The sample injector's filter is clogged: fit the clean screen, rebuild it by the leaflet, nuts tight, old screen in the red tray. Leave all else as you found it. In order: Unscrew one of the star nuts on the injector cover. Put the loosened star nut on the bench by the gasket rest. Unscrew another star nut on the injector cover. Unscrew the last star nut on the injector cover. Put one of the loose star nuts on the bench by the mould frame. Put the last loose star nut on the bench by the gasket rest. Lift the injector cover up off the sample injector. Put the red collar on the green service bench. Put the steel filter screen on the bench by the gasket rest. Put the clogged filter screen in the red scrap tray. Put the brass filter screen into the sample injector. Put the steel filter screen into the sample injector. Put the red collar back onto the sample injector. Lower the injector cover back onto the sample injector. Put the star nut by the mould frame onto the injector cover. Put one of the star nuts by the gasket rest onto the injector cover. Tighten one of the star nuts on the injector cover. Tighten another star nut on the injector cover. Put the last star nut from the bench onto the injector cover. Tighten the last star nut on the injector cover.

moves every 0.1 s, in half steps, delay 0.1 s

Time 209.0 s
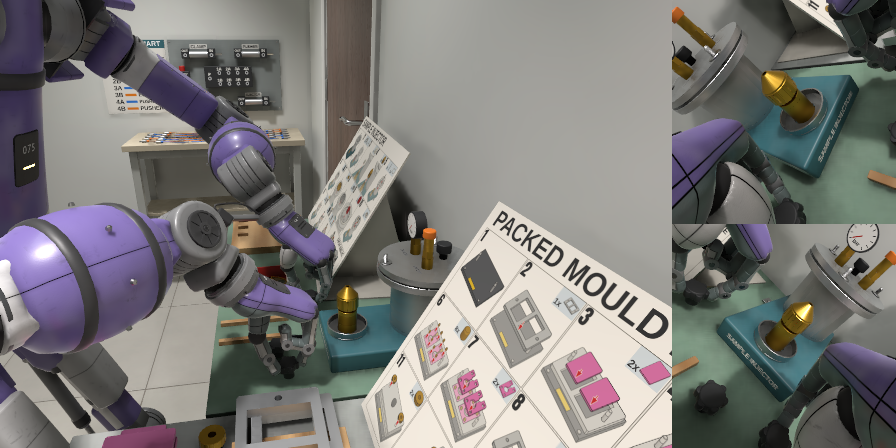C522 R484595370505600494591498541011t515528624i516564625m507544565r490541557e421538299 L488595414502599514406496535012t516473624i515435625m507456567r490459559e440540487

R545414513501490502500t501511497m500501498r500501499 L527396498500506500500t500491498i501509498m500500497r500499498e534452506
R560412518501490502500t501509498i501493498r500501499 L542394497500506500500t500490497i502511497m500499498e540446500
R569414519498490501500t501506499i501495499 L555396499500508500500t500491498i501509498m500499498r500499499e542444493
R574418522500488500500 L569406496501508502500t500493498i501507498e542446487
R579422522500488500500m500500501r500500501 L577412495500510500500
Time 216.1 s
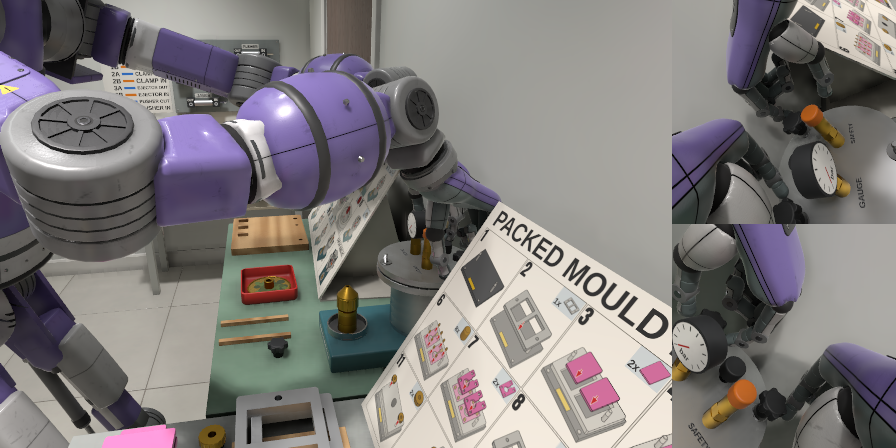C522 R538566379507599489587499549022t515522624i514575625m506543574r490540565e457522326 L538566410508599512433496575020t515478624i515428625m506457573r490460565e461518470

R466500523521486516500i501496500 L465502504487464505500
R490502542527480520500 L453502511484464508500
R518502549523478517500 L453500517486464507500
R540502534509484507500 L473504531498464501500
R547502510493494494500i499510502m500500501 L500504540512466493500i500504499
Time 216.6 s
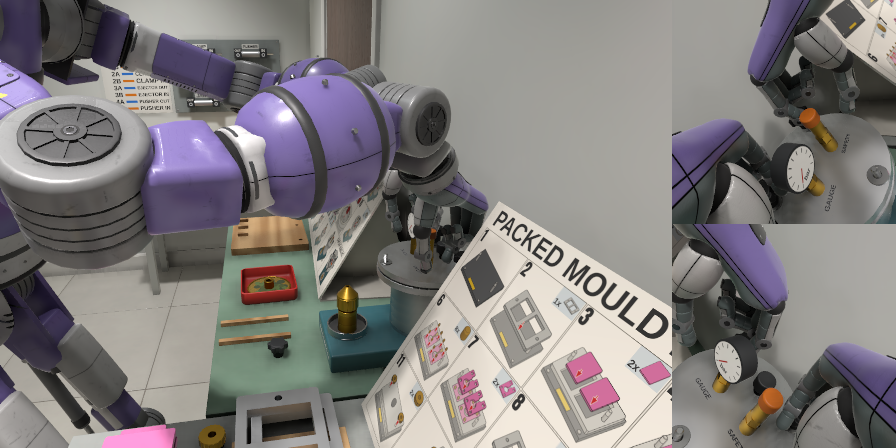C522 R535566386496600505579500562016t515522624i517563624m506543574r490540566e457523325 L527566412501600503413500550021t515478624i516426626m506457574r490460566e457521478

R538502477480506486500i498511502 L531504531522468490500
R520502450474518482500i498511501e495488474 L551506511523474492500i498497500
R491504446479522484500i498502500 L551504483510490498500i498494501
R466504461488522492500i499495499 L534502464491506505500i498492502
R457502493506510504500i500492499 L500500460477518508500i499494501
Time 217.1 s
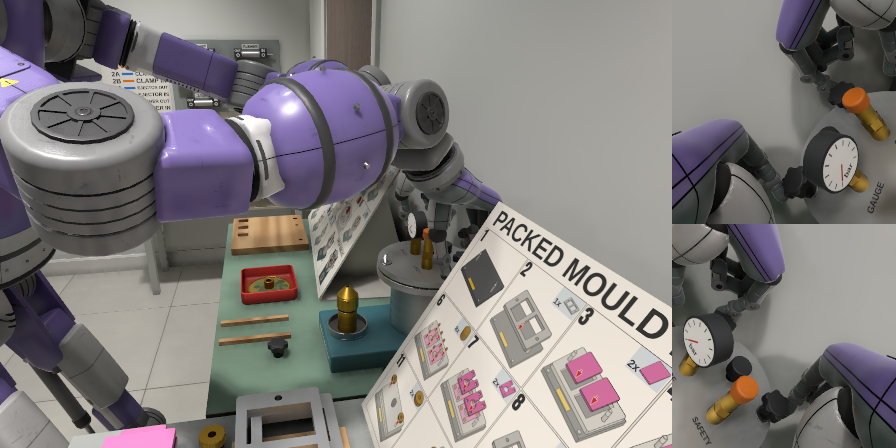C522 R539567379507599490584500554025t515522624i514582626m506543574r490540566e458521325 L536567415505599514405500532020t515478624i514430625m506457574r490460566e459521473

R464500524520494514500i501490499 L469498469472520510500
R490502542526482518500i501492500 L453500490479516508500
R515502552523476517500i501497500 L454500513i501505500
R537502535509482507500i500504501 L474502533508494497500i501508500
R547502512492494495500i499510502 L501504544523484492500i501509499
